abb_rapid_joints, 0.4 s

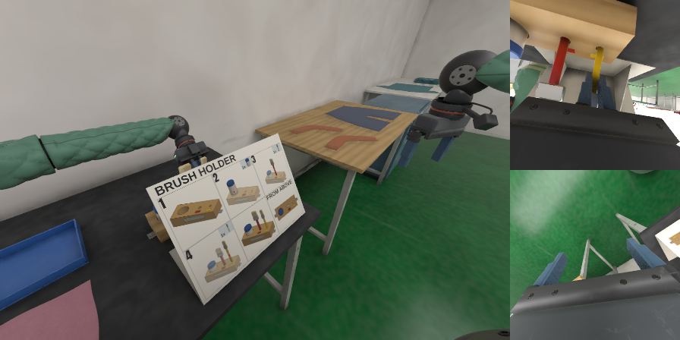R joints 31 119 -25 126 115 -82 20, 457 -583 250, 0 0 -100, 0 100 0, 110. L joints 93 29 -96 88 140 -89 -96, 728 -4 120, -65 -36 -67, 48 -88 0, 11. Torso joints 529. Base. Camera 146 -28 508, 81 -22 -55, -27 -96 0
T_ROB_R: MoveAbsJ [30.8,119.4,-25.0,126.1,115.4,-82.4,20.4], vmax, fine, tool0;
T_ROB_R: g_MoveTo 110.0;
T_ROB_L: MoveAbsJ [92.9,29.5,-95.6,87.5,140.2,-89.4,-95.6], vmax, fine, tool0;
T_ROB_L: g_MoveTo 11.4;
Set_torso [528.6];
Set_base [0.0,0.0,0.0];

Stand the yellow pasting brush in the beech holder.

T_ROB_L: MoveAbsJ [92.9,29.3,-95.5,87.4,140.2,-89.8,-95.9], vmax, fine, tool0;
T_ROB_L: g_MoveTo 36.4;
